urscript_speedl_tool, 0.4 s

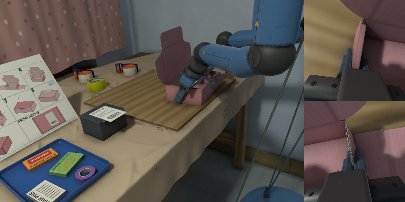R 188 400 1088, -46 84 28, 54 1 84, 7. L 70 401 898, -43 86 26, 52 0 85, 14. Base. Camera 434, -4 41 91, 99 11 0

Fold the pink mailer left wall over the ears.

speedl(in_tool([-0.001, -0.001, 0.000, -0.01, 0.00, 0.00]), a=5) # right
rq_move(196) # right
speedl(in_tool([0.013, -0.001, -0.022, -0.01, 0.00, -0.02]), a=5) # left
rq_move(245) # left
set_base([0.000, 0.000, 0.000])
